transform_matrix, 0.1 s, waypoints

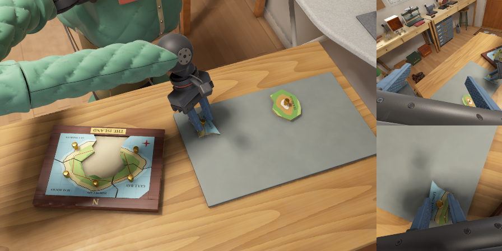R 597 -89 39, 43 12 -89, 28 -96 0, 32. L 718 247 460, 58 -67 -46, -81 -42 -40, 110. Camera 1066 -466 913, -46 32 -83, 57 82 0
right matrix: 0.859 0.279 0.430 0.597 0.251 -0.960 0.121 -0.089 0.447 0.004 -0.895 0.039; gripper: 0.032
left matrix: -0.072 -0.812 0.579 0.718 -0.609 -0.424 -0.670 0.247 0.790 -0.401 -0.465 0.460; gripper: 0.110

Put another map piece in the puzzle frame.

right matrix: 0.858 0.279 0.431 0.598 0.251 -0.960 0.121 -0.088 0.448 0.004 -0.894 0.038
left matrix: -0.073 -0.811 0.580 0.717 -0.610 -0.424 -0.670 0.248 0.789 -0.403 -0.464 0.461
